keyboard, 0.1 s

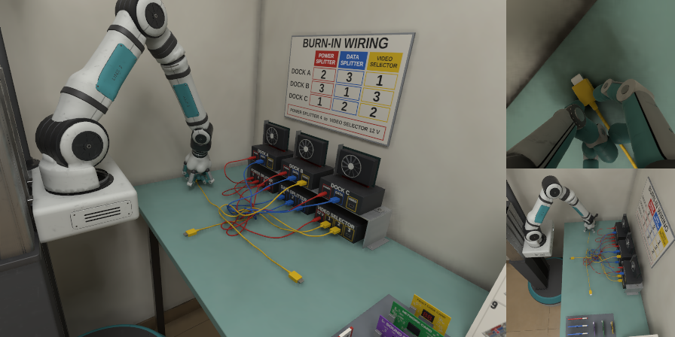R -211 490 1105, -18 91 39, 38 42 -82, 39, tips 0 28 99, 16 -3 145, 16 22 108, -16 22 108, -16 -3 145. Base. Camera 1305, 2 36 93, 100 -6 0

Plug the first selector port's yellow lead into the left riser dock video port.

> x1 little -1 -1 1
